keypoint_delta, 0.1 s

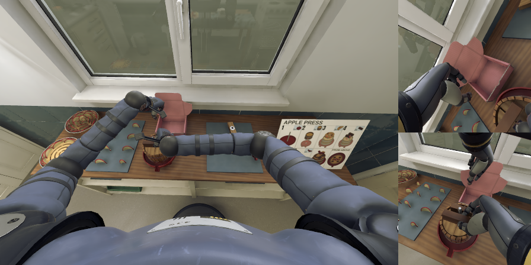R -209 559 323, -51 86 0, 1 1 100, 5, tips 17 34 124, 16 63 125, 7 45 63, -10 43 56, -22 41 51. L -217 528 478, -22 97 9, -41 -1 -91, 15, tips 15 -26 124, 15 -68 126, 7 -44 74, -10 -40 66, -21 -39 60. Base. Camera 754, 0 82 57, 100 0 0

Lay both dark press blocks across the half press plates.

R501502499500501505499500495t502521492i502479491m500500500r500499500l500500500 L500500500502500503498500495t500500500i501501500m500500500r500500500l500500500
